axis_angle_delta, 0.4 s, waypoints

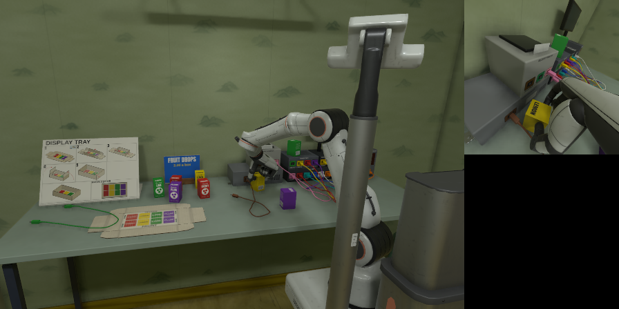R 724 110 875, 30 10 -95, 32 -95 0, 24, tips 24 37 154, 23 100 156, 9 64 89, -14 60 80, -31 59 72. Base. Camera -557 544 1391, 94 -21 -27, -22 -98 1

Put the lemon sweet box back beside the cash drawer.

position: -0.2 0.0 -0.2; rotation: 0.70 -0.63 -0.33 0.1; gripper: 2.4; thumb: 0.0 -0.1 0.0; index: 0.0 0.1 0.0; middle: 0.0 0.0 0.0; ring: 0.0 0.0 0.0; little: 0.1 0.0 0.0
base: 0.0 0.0 0.0
